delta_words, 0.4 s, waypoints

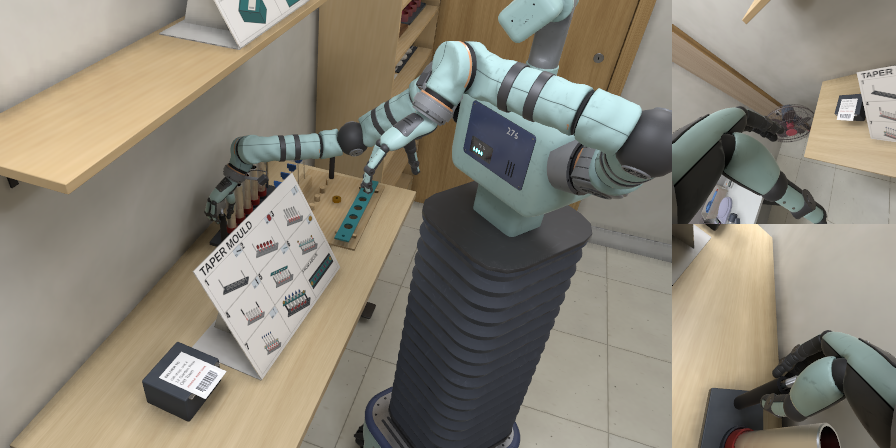R -265 967 1262, 0 100 0, -80 0 -60, 21, tips 13 22 104, 18 55 105, 3 55 105. L 117 515 801, 0 100 0, 86 0 51, 81, tips 13 10 103, 18 -89 104, 3 -90 105. Base. Camera 1067, 3 61 79, 100 -5 0

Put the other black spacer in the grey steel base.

R up 9 away 1 open 6t500499500i500504500m501504500 L right 0 B500500500
